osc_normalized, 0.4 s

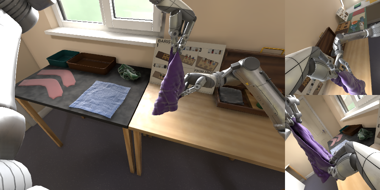R 563 -13 206, -80 49 -34, 52 86 0, 0, tips 18 46 133, 25 59 135, 7 56 134, -11 45 62. L 556 39 386, -4 -3 -100, -64 77 0, 0, tips 18 -46 135, 28 -53 135, 4 -52 136, -11 -46 60. Base. Head 17 41. Camera 137 25 548, 71 22 -66, 29 -96 0

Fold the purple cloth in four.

[0.000, 0.000, 0.000, 0.000, 0.000, 0.000, 0.99, 0.000, 0.000, 0.000, 0.000, 0.000, 0.000, 0.000, 0.000, 0.000, 0.000, 0.005, -0.006, 0.000, 0.000, 0.000, 0.000, 0.000, 0.000, 1.00, 0.000, 0.000, 0.000, 0.000, 0.000, 0.000, 0.000, 0.000, 0.000, 0.000, 0.000, 0.000, 0.000, 0.000, 0.000, 0.000, 0.000]
